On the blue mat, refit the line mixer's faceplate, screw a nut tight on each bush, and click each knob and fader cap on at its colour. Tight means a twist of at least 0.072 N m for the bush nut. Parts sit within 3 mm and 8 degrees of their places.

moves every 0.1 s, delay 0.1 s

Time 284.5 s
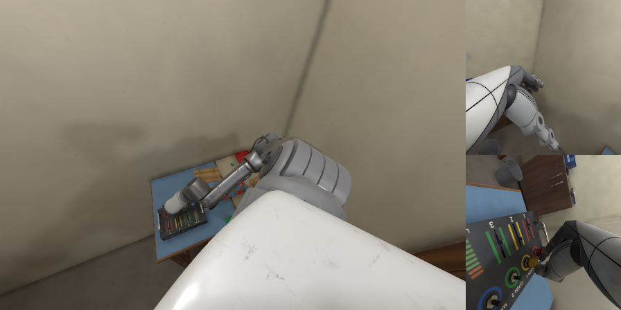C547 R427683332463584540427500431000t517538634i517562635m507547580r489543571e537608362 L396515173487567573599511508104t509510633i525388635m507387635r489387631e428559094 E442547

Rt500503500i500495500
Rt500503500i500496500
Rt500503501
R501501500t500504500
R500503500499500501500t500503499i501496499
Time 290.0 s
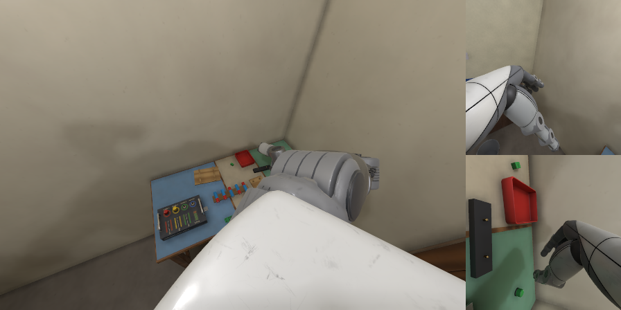C547 R556682428543571555421500562018t515527634i516576636m507547580r489543571e599600326 L396515173486567573599511508104t509510633i525388635m507387635r489387631e428559094 E442547

R536517528502513498500
R533518526501512498500
R524514518501508499500
R512508510501504499500
R504503503
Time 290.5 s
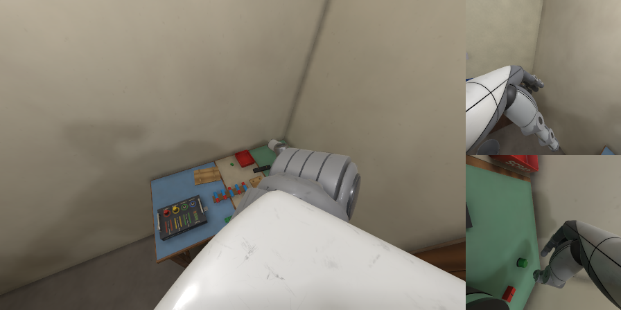C547 R575690442556569546436500577018t515527634i516576636m507547580r489543571e588610329 L396515173486567573599511508104t509510633i525388635m507387635r489387631e428559094 E442547

R501500500500501500500
hold
hold
hold
hold
R499499500
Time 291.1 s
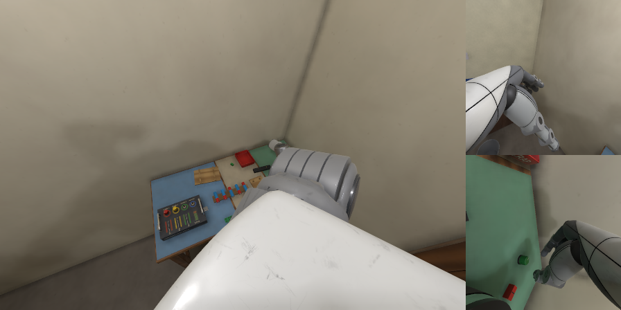C547 R576691443557569545438500578018t515527634i516576636m507547580r489543571e586611330 L396515173486567573599511508104t509510633i525388635m507387635r489387631e428559094 E442547

R498499500
hold
hold
R501508500
R502515500501499500500
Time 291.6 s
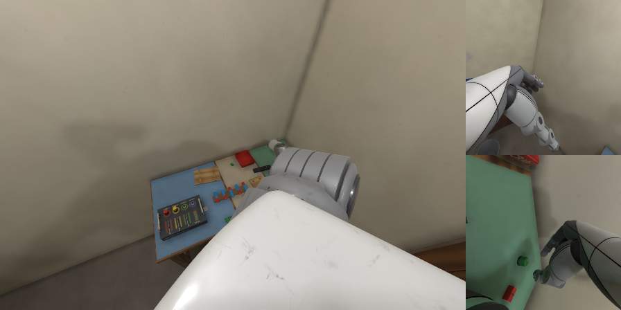C547 R576691443557569545438500578018t515527634i516576636m507547580r489543571e586611330 L396515173486567573599511508104t509510633i525388635m507387635r489387631e428559094 E442547

R502517499
R501516499
R500513499
R500509499
hold
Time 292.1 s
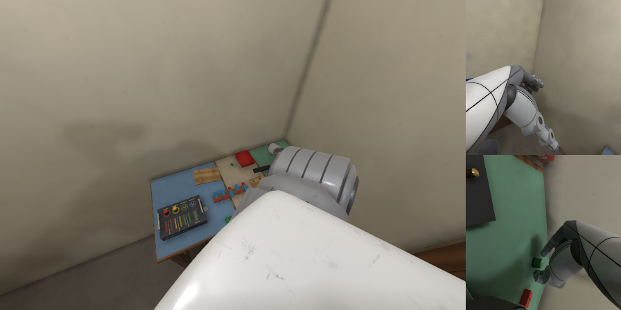C547 R576700443557568546437500578018t515527634i516576636m507547580r489543571e577620328 L396515173486567573599511508104t509510633i525388635m507387635r489387631e428559094 E442547

hold
hold
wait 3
R501499499
hold
hold
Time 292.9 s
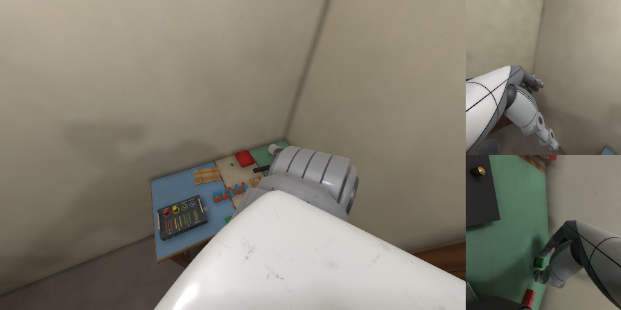C547 R576700443556568546437500578018t515527634i516576636m507547580r489543571e576621328 L396515173486567573599511508104t509510633i525388635m507387635r489387631e428559094 E442547

hold
R500500500t500502501i500495500
R499500501t500504501i500494500
Rt501504500i501493499
R500499500t501506500i501493500
Rt501506500
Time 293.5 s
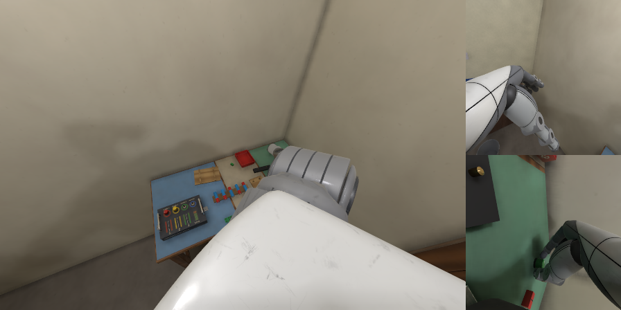C547 R576700443556568546437500578011t515531634i517569636m507547580r489543571e576622328 L396515173486567573599511508104t509510633i525388635m507387635r489387631e428559094 E442547

Ri500495500
Rt500501499i500497499
Rt501509497i501489496m500500499r500500499
R501498500t503517494i503482493m500500496r500500497
R501495500t505522493i504479492
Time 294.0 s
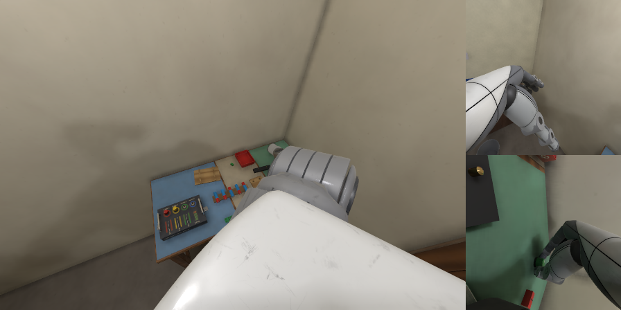C547 R576700443556568546437500578005t516534634i517564635m507547579r489543571e576621328 L396515173486567573599511508104t509510633i525388635m507387635r489387631e428559094 E442547

R500488500t502522492m500500497r500500497
R500481500t502522492m500500497r500500497
R500476499t502522492m500500497r500500497
R500476499t501514496i500486495m500500497r500501497e524474506
R500485499t501509498i499491497m500500497r500501497
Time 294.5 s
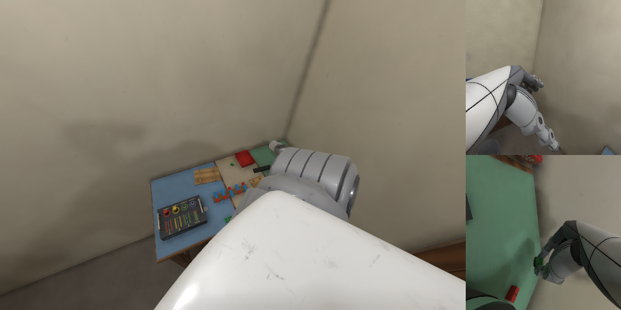C547 R576691443556568546437500578004t516535634i520564636m507547573r489543565e584614329 L396515173486567573599511508104t509510633i525388635m507387635r489387631e428559094 E442547

Rt501509498m500500497r500501497
Rt501510497m500500497r500501497
Rm500501497
hold
Rm500501498r500502499
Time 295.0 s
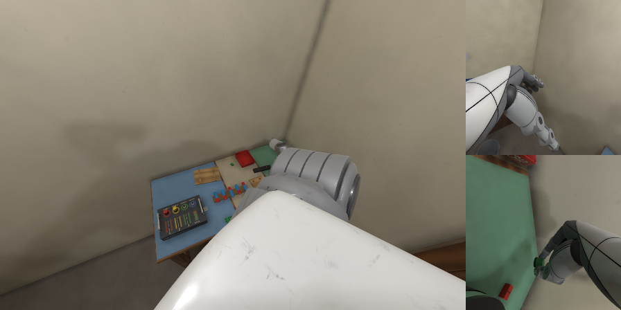C547 R576689443557568546437500578006t516534634i517564635m507548569r489545561e588610330 L396515173486567573599511508104t509510633i525388635m507387635r489387631e428559094 E442547

R493491494500497500500
R481478484500492500500
R472471476500489500500t502512497
R467474472500487500500t502514496i502488496
R465482471500487500500t502516495i502486495
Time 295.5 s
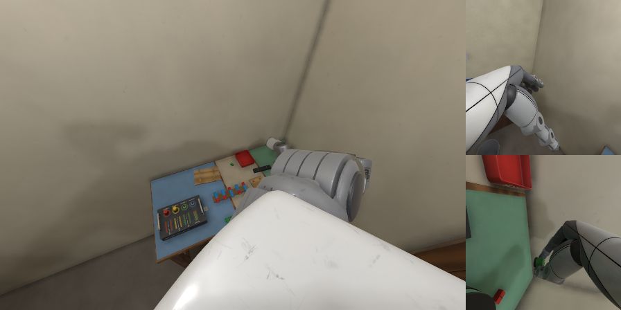C547 R567680436551568553428500569006t516534634i517564635m507548567r489547560e596602328 L396515173486567573599511508104t509510633i525388635m507387635r489387631e428559094 E442547

R463489471500486500500t502518494i502484494
R461494470500486500500t502520493i502482493e509493492
R460498469500486500500t502522492i503480492e506497493
R460500468500486500500t503522492e504500493
R460500468500486501500t503521493
